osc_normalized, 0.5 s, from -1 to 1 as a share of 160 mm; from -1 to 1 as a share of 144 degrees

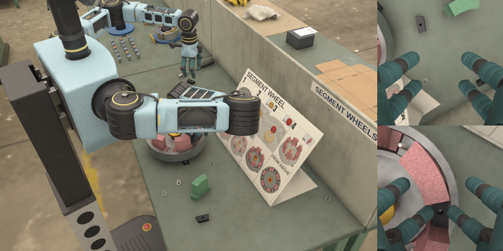R 365 -62 100, 26 8 -96, 29 -96 -1, 58, tips 19 -40 131, 19 35 131, -19 15 130, -19 -14 131. L 514 170 204, 0 0 -100, 80 60 0, 44, tips 19 30 131, 19 -30 131, -19 -30 131, -19 31 131. Base. Camera -107 -832 919, 38 66 -65, 83 -55 -7

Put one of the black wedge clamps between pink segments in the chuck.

[0.001, 0.000, -0.081, 0.000, 0.000, 0.000, -0.05, 0.000, 0.000, 0.000, 0.000, 0.000, 0.000, 0.000, 0.000, 0.000, 0.000, 0.000, 0.000, 0.000, 0.000, 0.000, 0.000, 0.000, 0.000, 0.21, 0.000, 0.000, 0.000, 0.000, 0.000, 0.000, 0.000, 0.000, 0.000, 0.000, 0.000, 0.000, 0.000, 0.000, 0.000]
